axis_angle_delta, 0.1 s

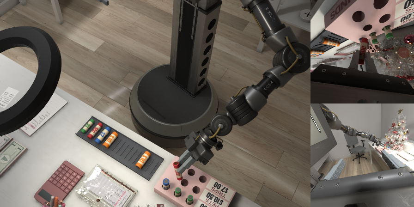R 315 -61 367, -3 99 -10, 100 4 5, 110. L 578 523 117, 78 -14 -62, 43 82 37, 19. Camera 993 811 1209, -41 -40 -82, -70 71 0

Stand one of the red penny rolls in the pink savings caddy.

right position: 0.0 0.0 0.0
left position: -0.4 2.5 -0.5; rotation: -0.87 0.04 0.50 19.0; gripper: 0.0
